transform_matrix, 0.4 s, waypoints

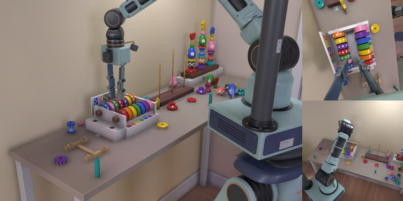R 495 296 136, 1 1 -100, -92 -39 -1, 32. Base. Camera -672 772 591, 82 -44 -36, -47 -88 1
matrix: 0.388 -0.922 0.005 0.495 -0.922 -0.388 0.010 0.296 -0.007 -0.009 -1.000 0.136; gripper: 0.032
base: 0.000 0.000 0.000

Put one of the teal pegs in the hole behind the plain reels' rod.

matrix: 0.388 -0.922 0.000 0.493 -0.922 -0.388 0.006 0.145 -0.006 -0.003 -1.000 0.131
